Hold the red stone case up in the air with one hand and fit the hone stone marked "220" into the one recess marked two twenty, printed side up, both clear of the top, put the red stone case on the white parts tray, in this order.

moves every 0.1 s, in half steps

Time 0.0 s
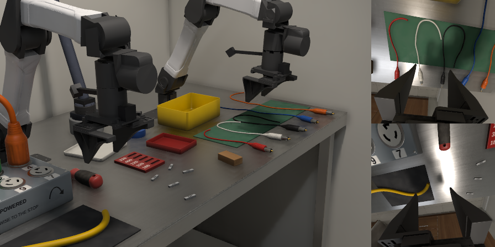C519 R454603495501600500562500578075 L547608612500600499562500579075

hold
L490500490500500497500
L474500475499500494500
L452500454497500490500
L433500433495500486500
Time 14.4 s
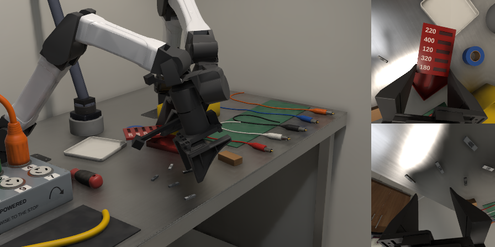C519 R502624519532594512466500594075 L476618578458589484473505596073

R501500488494492505485
R496502475485484514462
R493506462479476522500
R489510454476470529476
R489512452476468529500
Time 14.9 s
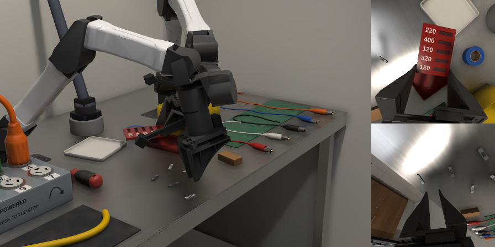C519 R501625512519598504454506588017 L476618578458589484473505596073

R489514454477470528500
R491516466482478521500
R494518475486484515500
R496514485491490508500
R499510492495494506500
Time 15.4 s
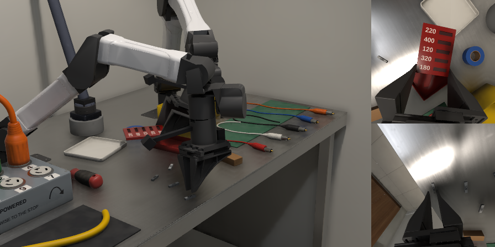C519 R500628505505600493439509578017 L476618578458589484473505596073

R498506496
hold
R498504499499498502500
hold
hold
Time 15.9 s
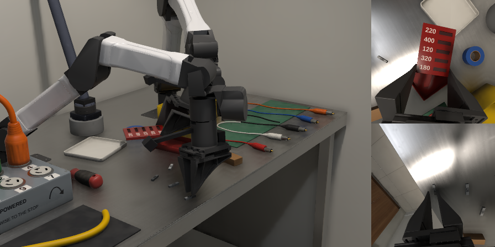C519 R499628505503600492438508578017 L476618578458589484473505596073

hold
hold
R497510498499500502500
R495518496
R496518495499500502500
R498512496499500502500
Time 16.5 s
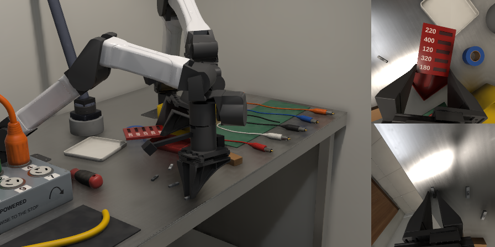C519 R499631504502600492438508578017 L476618578458589484473505596073

R500508497
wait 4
R500506497
hold
hold
R498506499500500500483
hold
hold
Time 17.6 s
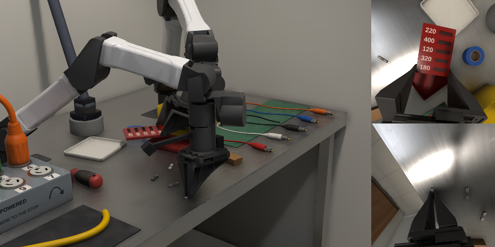C519 R498631504502600492438507578005 L476618578458589484473505596073

hold
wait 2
R493482502500498500500
R482458511499496502500
R462446524497486500500
R440450537497472500500
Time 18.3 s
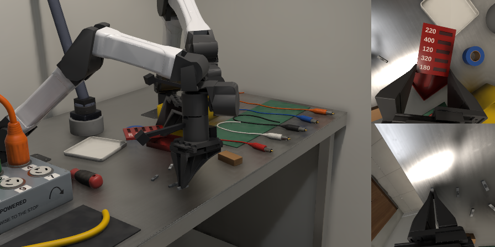C519 R493625507502600491434508574005 L476618578458589484473505596073

R413458553496458502500
R393464563495448504500
R383466570494442505500
R379466572494440505500
R376468572494440505500
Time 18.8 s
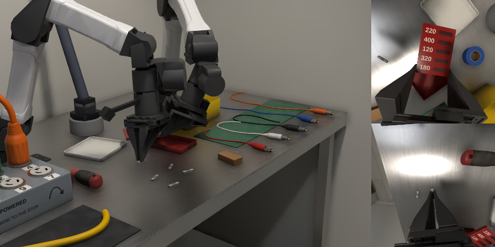C519 R468616523503599489408507539005 L476618578458589484473505596073

R377470575492440507500
R389472575492444507500
R404476578494448505500
R431482579495458504500
R457488578495466504500
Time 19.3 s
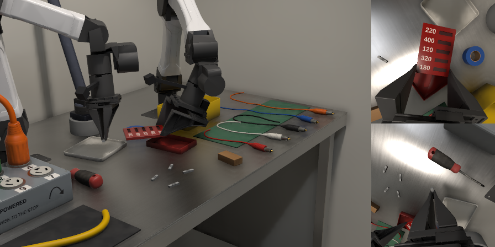C519 R447611542505599487400505498005 L476618578458589484473505596073

R483492577495474504500
R503496580495480504500
R521500583496484502500
R533504587496486502500
R540506587496486502500
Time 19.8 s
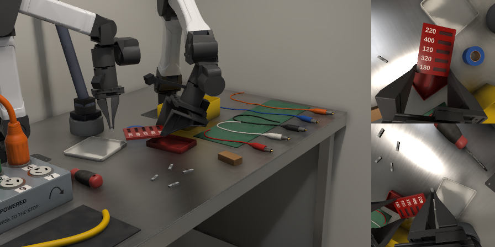C519 R450611562505599485402503483005 L476618578458589484473505596073

R541506583496488502500
R534504568499490502500
R523504550499494502500
R513502530
R506502515
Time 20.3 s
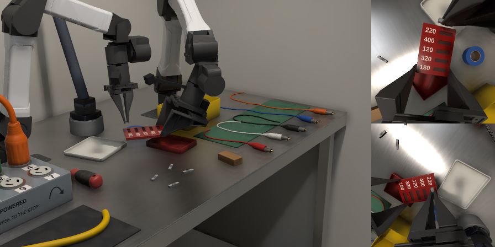C519 R457611575505599484403501477005 L476618578458589484473505596073

R504500508500500500500
hold
R499500502
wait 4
R502516504503498502500
R505530506506496502500
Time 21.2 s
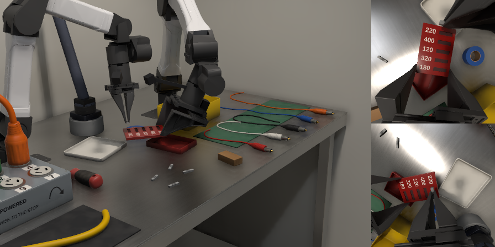C519 R457612575505599485403502476005 L476618578458589484473505596073

R504530508506496502500
R502520504503498502500
R500510503
hold
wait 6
R502504501
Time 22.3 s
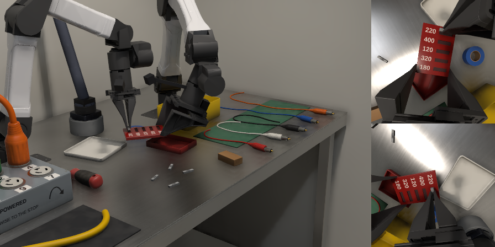C519 R458616576505599488403501475005 L476618578458589484473505596073

R503506502
R502508504
R500508503
R500506503
R499504504
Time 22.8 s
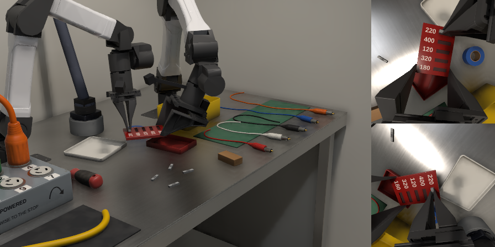C519 R458617577504599488403501475005 L476618578458589484473505596073

R498502509502498501500
hold
R498500509500498500500
R498500506500498500500
hold
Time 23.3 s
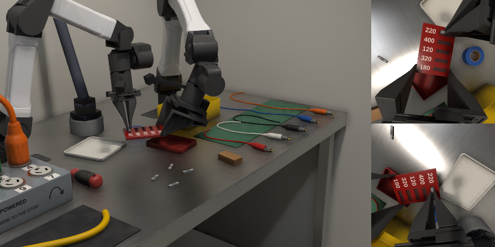C519 R458617578504599487404501473005 L476618578458589484473505596073

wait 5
R499502504502498501510
R499502504502498501509
hold
hold
R499502502500500500500
hold
hold
hold
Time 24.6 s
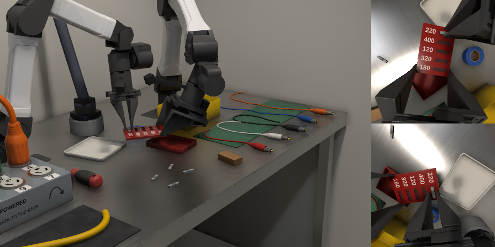C519 R458617578504599488404501473014 L476618578458589484473505596073

R499490502
R497472500
R490462500500502500500
R482468497
R481478496
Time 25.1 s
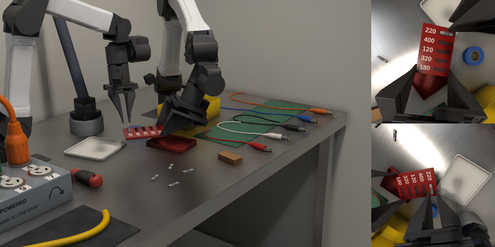C519 R456612578504599487404501473014 L476618578458589484473505596073

R485486496
hold
R494496498
R496498499
hold
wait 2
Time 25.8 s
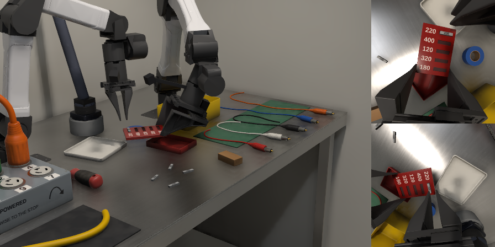C519 R454610577504599488404501473014 L476618578458589484473505596073

R484496481500508500500
R471492458500516500500
R457490438502524501500
R452488424502530501500
R460488413499536502500
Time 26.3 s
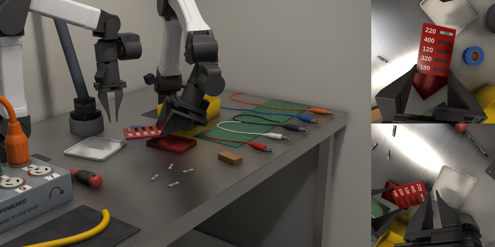C519 R448609567503599487401501486014 L476618578458589484473505596073

R479490404499540502500
R508494396500546500500
R531496391500550500500
R546496387500552500500
R550496385500552503500 L495498496497502500500
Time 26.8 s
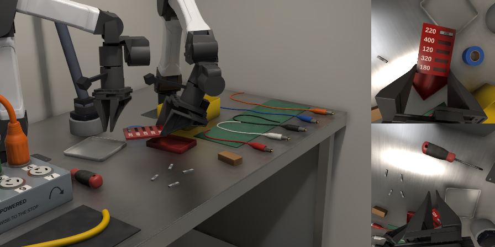C519 R451607543498599487403501524014 L476618578458589484473505596073

R550498385502554501500 L476498495498514496500
R551500388502556501500 L452498491500526490500
R549500394502552501500 L427496488499540484500
R544500403502548501500 L411494486499548482500
R535500423502538501500 L404492486497552480500
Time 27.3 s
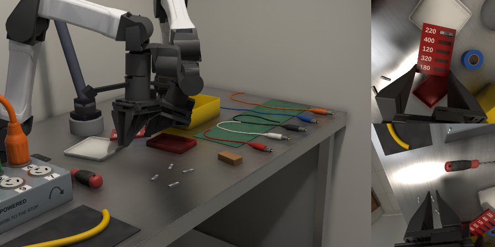C519 R463607517493599489421501562014 L464617575464593491496508600073

R523502445502526501500 L404492486497552480500
R512502471502514501500 L410498487499548482500
L418504489499542484500
L436508492500534487500
R500502500500502500500 L454510495500526490500
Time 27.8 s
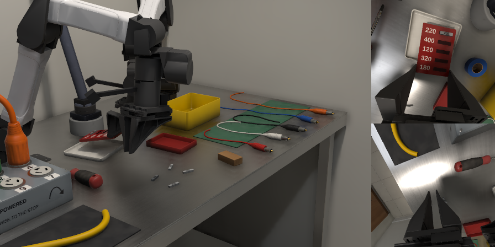C519 R466607510491599490429501571014 L444617572475597500532508594073

L471508498500516493500
L484506501
L493504500501506498500
L497502500
hold
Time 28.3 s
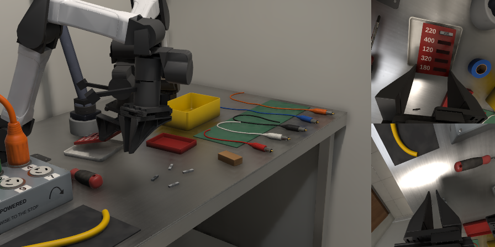C519 R466607510491599490429501571014 L440618571479598502540507591073

hold
hold
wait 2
L498514496501498498508
L496524492501494498500
L497526490498494496500
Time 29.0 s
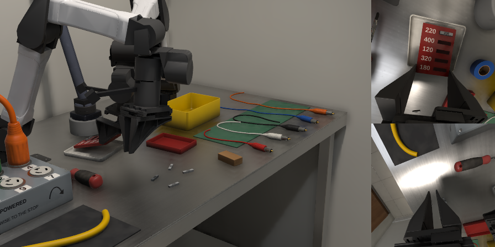C519 R466607510491599490429501571014 L440620570479598501538507592074

L498520496496496492500
L498518499492498487500
L498518499490498480500
L500516497490498477508
L500516500488496476500
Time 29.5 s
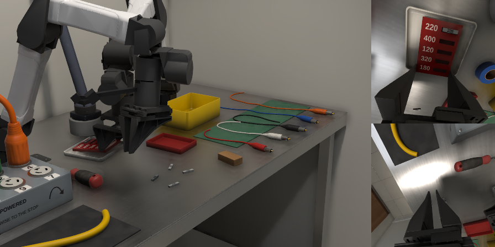C519 R466607510491599490429501571014 L439625569492600495538508592074

L500514500488496476500
L500514500488498479500
L498510499492498484500
hold
L500500500496500495500
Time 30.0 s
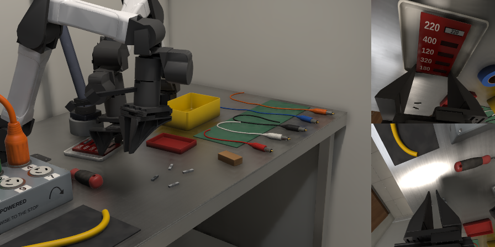C519 R466607510491599490429501571014 L438627570504599489537509592074

L501500498498500496500
hold
hold
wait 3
L502500501500498500510
hold
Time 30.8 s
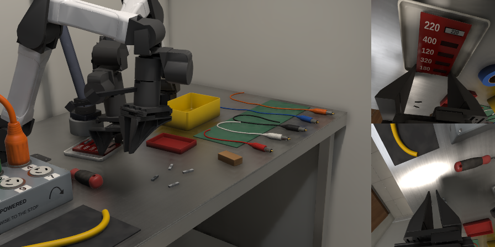C519 R466607510491599490429501571014 L439627569505599488537509592074

hold
hold
L501492498
L501480498
L502464501
L504450501
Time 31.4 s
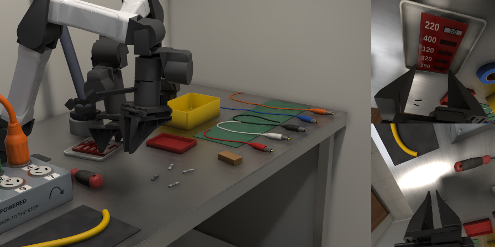C519 R466607510491599490429501571014 L439624570505599489537509592075

L515442504
L534438511500502497500
L556440519
L569446524
L568456526
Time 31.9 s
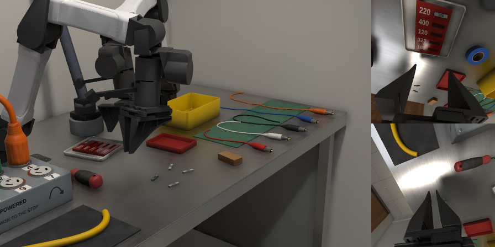C519 R466607510491599490429501571014 L448611572506599488537509592075

L554468521
L535480513
hold
L504494505
hold
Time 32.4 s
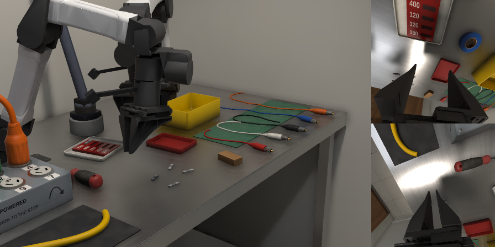C519 R466607510491599490429501571014 L456607575507599488537509592075

L500498503
hold
hold
hold
hold
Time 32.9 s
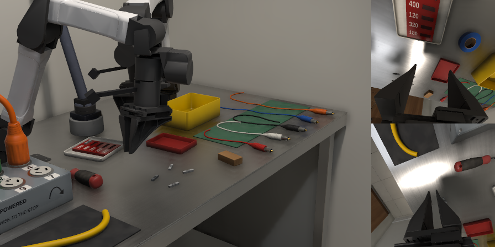C519 R466607510491599490429501571014 L456607575507599488537508592075

hold
hold
hold
hold
hold
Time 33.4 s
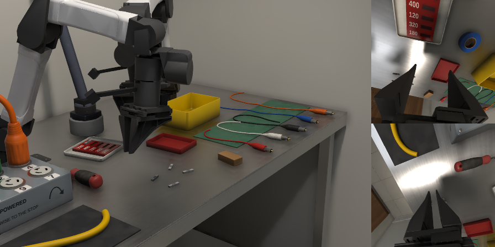C519 R466607510491599490429501571014 L456607575507599488537508592075

done
